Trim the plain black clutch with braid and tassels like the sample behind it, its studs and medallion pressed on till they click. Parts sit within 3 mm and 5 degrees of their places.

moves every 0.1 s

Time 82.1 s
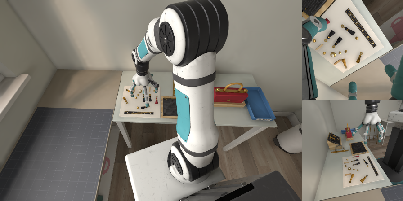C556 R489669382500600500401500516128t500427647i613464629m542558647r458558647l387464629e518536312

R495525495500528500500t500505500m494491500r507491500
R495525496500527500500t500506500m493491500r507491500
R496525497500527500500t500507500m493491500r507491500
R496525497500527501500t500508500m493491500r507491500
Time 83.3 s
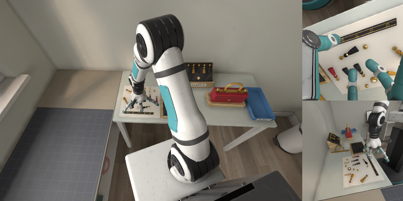C556 R481704378500600500481500598055t500457647i613464629m518525647r482525647l387464629e506552331

R496523497500522500500t500512499m496495499r504495499
R498518497500517500500t500512500m496495500r503495500
R499511498500511501500t500512500m498497500
R500505499501506501500t500511500
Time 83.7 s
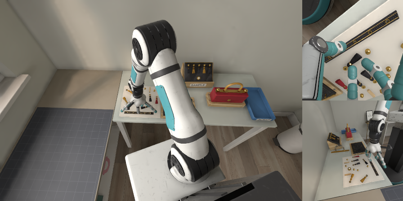C556 R480711377500600500504500600036t500471647i613464629m514520647r485519647l387464629e503557335

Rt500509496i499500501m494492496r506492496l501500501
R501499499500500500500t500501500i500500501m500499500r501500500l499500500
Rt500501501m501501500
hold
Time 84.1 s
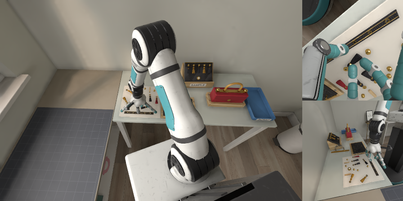C556 R480711377500600500505500600030t500476646i613463629m513518646r487518647l386463628e502558335

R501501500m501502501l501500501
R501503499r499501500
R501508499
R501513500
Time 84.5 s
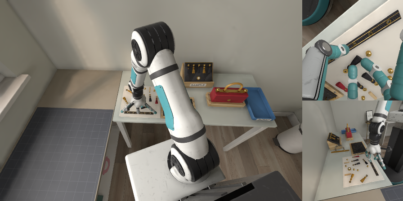C556 R480714377500600500505500600031t500477647i613464630m514519647r486519647l387463629e502559336

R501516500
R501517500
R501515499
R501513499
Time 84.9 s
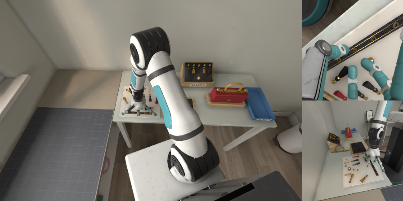C556 R480721377500600500505500600031t500477647i612464630m514519647r486519647l387463629e500565340

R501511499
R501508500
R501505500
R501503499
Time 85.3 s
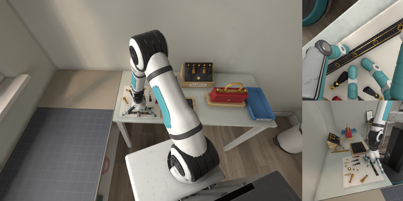C556 R480725377500600500505500600031t500477647i612464630m514519647r486519647l387463629e499568342

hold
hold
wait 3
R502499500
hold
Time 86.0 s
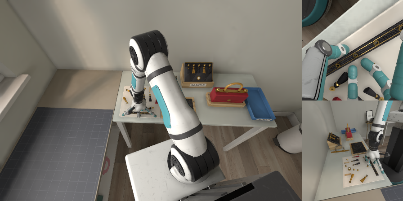C556 R480725377500600500505500600031t500477647i612464630m514519647r486519647l387463629e499568342

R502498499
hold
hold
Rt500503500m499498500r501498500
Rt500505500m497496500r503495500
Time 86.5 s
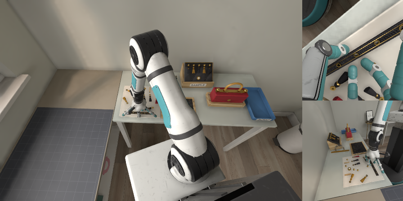C556 R480725377500600500505500600030t500477647i612464630m514519647r486519647l387463629e499568342

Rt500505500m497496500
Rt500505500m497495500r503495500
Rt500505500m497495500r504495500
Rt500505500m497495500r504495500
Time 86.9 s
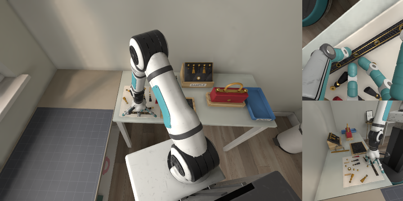C556 R480725377500600500505500600018t500484647i612464630m510514647r490514647l387463629e499568342

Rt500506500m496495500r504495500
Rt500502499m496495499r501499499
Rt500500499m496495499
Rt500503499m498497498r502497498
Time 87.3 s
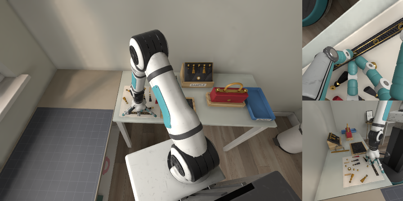C556 R480724377500600500505500600009t500488646i612464630m507510648r492511647l387463629e499568342

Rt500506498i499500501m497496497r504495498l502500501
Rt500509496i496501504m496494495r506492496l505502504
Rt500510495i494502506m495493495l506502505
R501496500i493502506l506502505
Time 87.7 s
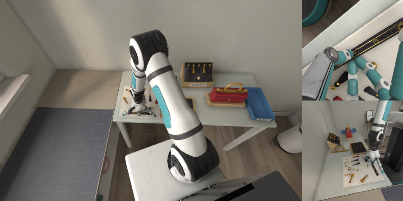C556 R480724377500600500505500600008t500488647i610464632m507510647r493510647l391465633e499568342

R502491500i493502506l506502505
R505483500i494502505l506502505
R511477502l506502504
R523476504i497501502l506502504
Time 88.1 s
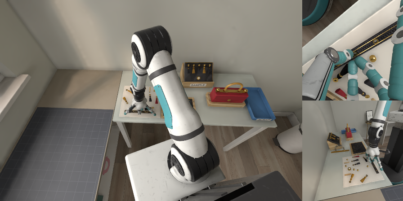C556 R482718377500600500505500600008t500488647i601467639m507510647r493510647l398467638e502562339

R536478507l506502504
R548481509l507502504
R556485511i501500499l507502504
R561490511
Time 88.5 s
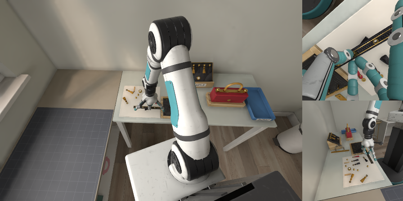C556 R501710381499600500505500600008t500488647i597468642m507510647r493510647l406469643e515556338

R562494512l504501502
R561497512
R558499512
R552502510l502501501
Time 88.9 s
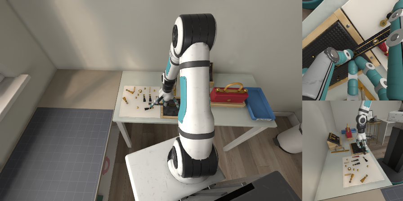C556 R528708386499600500504500600008t500488647i595469643m507510647r493510647l409470645e530555340

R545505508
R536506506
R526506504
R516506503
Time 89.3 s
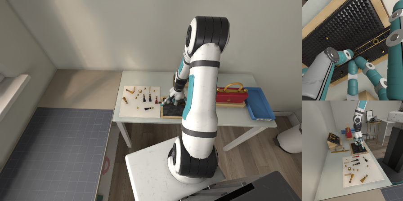C556 R543711389499600500504500600008t500488647i595469643m507510647r493510647l411471645e539558343

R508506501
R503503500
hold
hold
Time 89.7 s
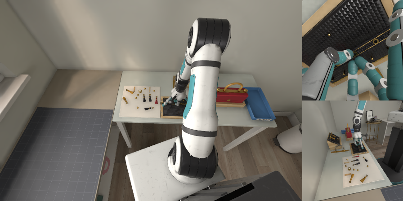C556 R546713390500600500505500600008t500488647i595469643m507510647r493510647l411471645e541559344

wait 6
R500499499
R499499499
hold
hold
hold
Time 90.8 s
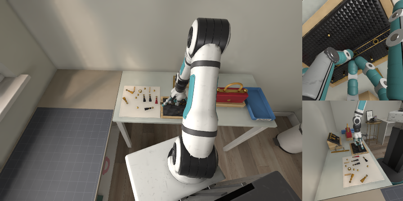C556 R545713390500600500505500600008t500488647i595469643m507510647r493510647l411471645e541559344

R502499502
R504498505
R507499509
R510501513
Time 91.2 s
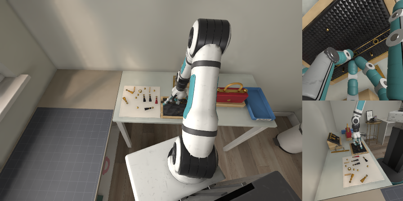C556 R548713393500600500505500600008t500488647i595469643m507510647r493510647l411471645e542560345

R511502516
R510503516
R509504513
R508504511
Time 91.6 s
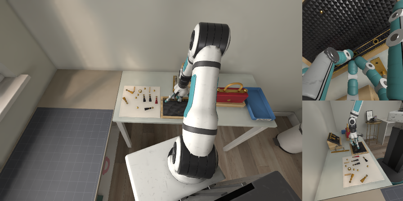C556 R552715400500600500505500600008t500488647i595469643m507510647r493510647l411471645e544564347

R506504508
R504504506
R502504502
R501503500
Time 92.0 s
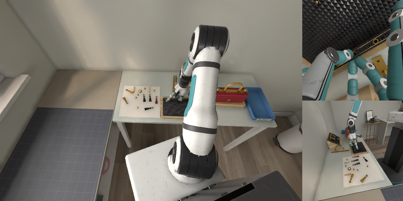C556 R553717402500600500505500600008t500488647i595469643m507510647r493510647l411471645e545567349

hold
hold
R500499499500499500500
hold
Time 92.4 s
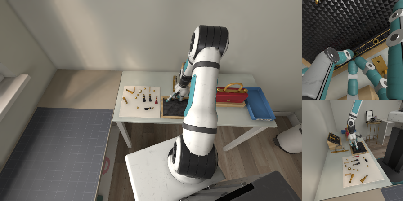C556 R553717402500600500504500600008t500488647i595469643m507510647r493510647l411471645e545567349

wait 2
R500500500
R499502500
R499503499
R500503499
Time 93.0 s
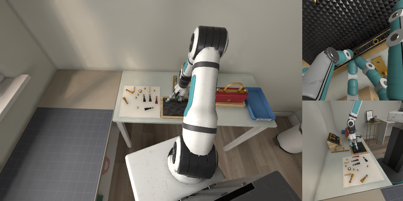C556 R553718402500600500504500600008t500488647i595469643m507510647r493510647l411471645e545568350

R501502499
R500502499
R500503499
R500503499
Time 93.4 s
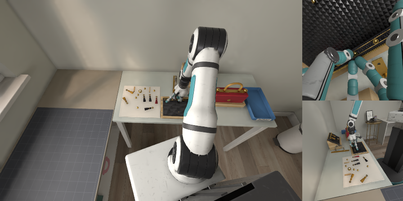C556 R553720402500600500504500600008t500488647i595469643m507510647r493510647l411471645e545569351

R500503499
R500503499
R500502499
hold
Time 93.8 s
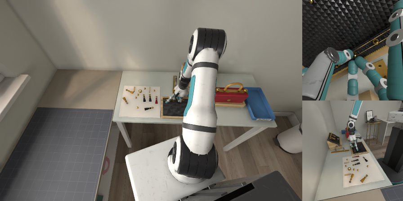C556 R553721402500600500504500600008t500488647i595469643m507510647r493510647l411471645e545571351

hold
Rt500509495
Rt500504497i507498495m498497497r502497497l494498497
Rt500494499i513496491m504504499r496504499l487496492
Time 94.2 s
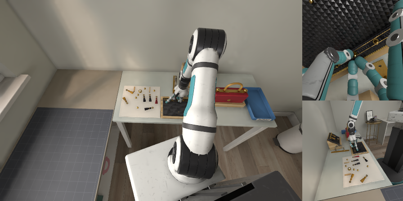C556 R553721402500600500504500600008t500488647i596469643m507510647r493510647l408470644e545571351

R500498499t500487500i518494485m508510500r492510500l478493485
Rt500486500
Rt500491501i510497491
Rt500497500i506498495l495498496
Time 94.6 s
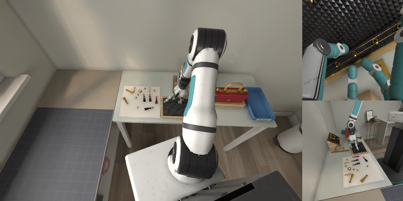C556 R553721402500600500504500600033t500475647i608465633m514519647r486519647l389464631e545570351

hold
hold
R500497499i502499498l499500499
R500495499
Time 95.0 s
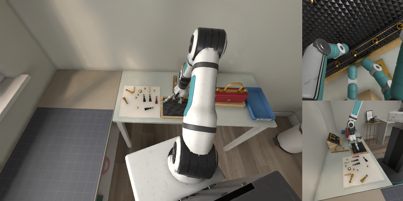C556 R553720402500600500504500600034t500475647i613463629m515520647r485520647l389464631e545570351

R500491499
R499488499500502500500
R493483497500509500500
R485481495500518500500
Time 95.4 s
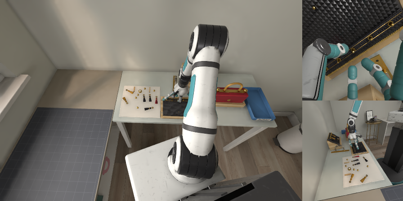C556 R551715401500600500513500599034t500475647i613463629m515520647r485520647l389464631e544566349

R477484492500528500500
R470489490500536500500
R466493489500541500500
R465495489500542500500
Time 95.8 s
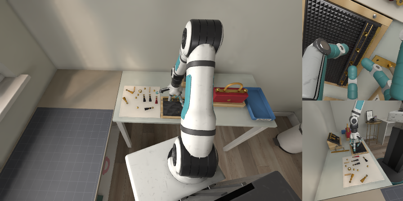C556 R538711397500600500563500577034t500475647i613463629m515520647r485520647l389464631e537561345

R465497488500543500500
R465497488500543500500
R465499488500543501500
R466500488500543501500
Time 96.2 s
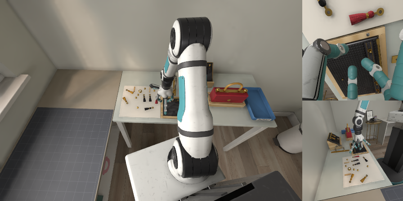C556 R522710393500600500597500523034t500475647i613463629m515520647r485520647l389464631e528558343

R466500489500543500500
R465501488500543500500
R466502488500542500500
R468503489500541501500
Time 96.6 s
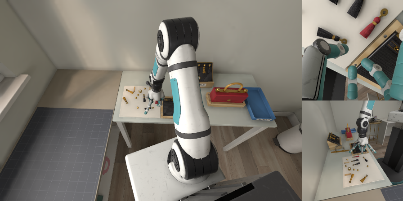C556 R507711388501600500592499461034t500475647i613463629m515520647r485520647l389464631e519558342

R471503491500537501500
R475503492500532500500
R480503493500525500500
R485504494500519500500
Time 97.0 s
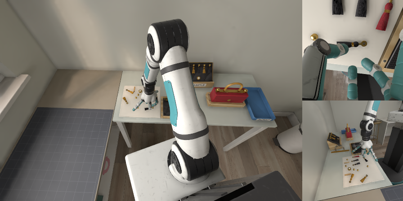C556 R496713385500600500566499425034t500475647i613463629m515520647r485520647l389464631e512559341

R491504496500513501500
R495503498500508501500
hold
R500500499
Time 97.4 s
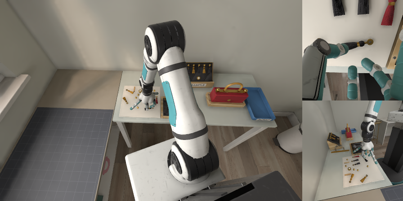C556 R494714384500600500558500418034t500475647i613463629m515520647r485520647l389464631e510560341

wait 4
R502499500
hold
hold
hold
R502502499
